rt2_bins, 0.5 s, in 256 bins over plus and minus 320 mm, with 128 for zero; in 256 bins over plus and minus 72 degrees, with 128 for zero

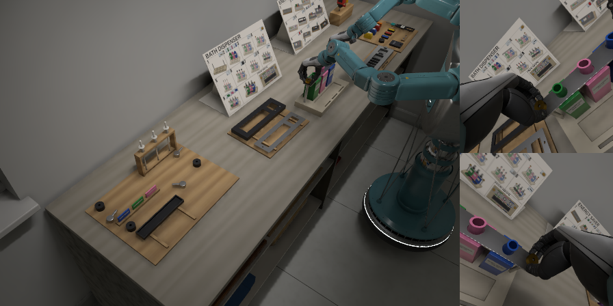R 592 -112 154, 0 0 -100, 94 -34 0, 18, tips 14 30 124, 24 63 126, 6 63 125. L 644 133 154, 0 1 -100, -97 25 0, 17, tips 16 -32 124, 24 -65 125, 6 -63 125. Base. Camera 378 1563 1139, 29 -64 -72, -91 -42 1

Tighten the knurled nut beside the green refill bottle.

0 128 129 128 127 128 56 249 129 130 126 128 127 127 128 127 128 128 129 128 128 128 50 250 128 125 127 128 130 128 128 129 127 128 128 128
